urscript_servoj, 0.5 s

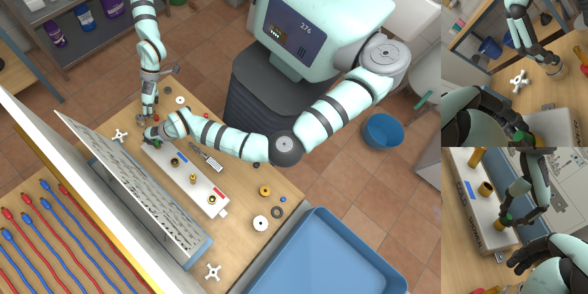R joints 57 74 -78 117 53 -42 59, 448 -220 81, 0 0 -100, 86 51 0, 45, tips 13 11 105, 21 68 105, 6 68 105. L joints 77 14 -82 68 67 -50 46, 518 -118 66, 3 2 -100, -65 76 -1, 8, tips 13 -29 104, 20 -49 106, 5 -51 105. Torso joints 272. Base. Camera 653 234 881, -32 -21 -92, -71 70 9
servoj([1.0009, 1.2965, -1.3652, 2.0483, 0.9264, -0.7334, 1.0275]) # right
rq_move(113) # right
set_thumb([0.013, 0.011, 0.105]) # right
set_index([0.021, 0.068, 0.105]) # right
set_middle([0.006, 0.068, 0.105]) # right
servoj([1.3497, 0.2361, -1.4299, 1.1920, 1.1631, -0.8722, 0.7997]) # left
rq_move(228) # left
set_thumb([0.013, -0.029, 0.104]) # left
set_index([0.020, -0.049, 0.106]) # left
set_middle([0.005, -0.051, 0.105]) # left
set_torso([0.272])
set_base([0.000, 0.000, 0.0000])

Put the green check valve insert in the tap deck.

set_thumb([0.013, 0.010, 0.104]) # right
set_index([0.020, 0.068, 0.105]) # right
servoj([1.3465, 0.2395, -1.4291, 1.1981, 1.1552, -0.8735, 0.8110]) # left
rq_move(207) # left
set_thumb([0.012, -0.024, 0.105]) # left
set_index([0.020, -0.053, 0.106]) # left
set_middle([0.005, -0.054, 0.105]) # left
set_base([0.000, 0.000, -0.0003])
